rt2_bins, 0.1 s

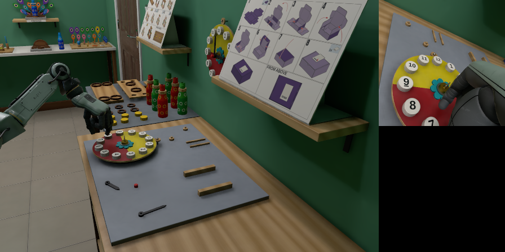R 451 -92 92, 1 0 -100, 37 -93 1, 23, tips 20 26 149, 20 85 150, 8 52 89, -14 48 79. Base. Camera -303 -932 610, 79 45 -42, 51 -86 2

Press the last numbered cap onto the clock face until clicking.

0 128 128 128 128 128 127 206 128 130 128 128 128 128 128 128 128 128 128 128 128 128 128
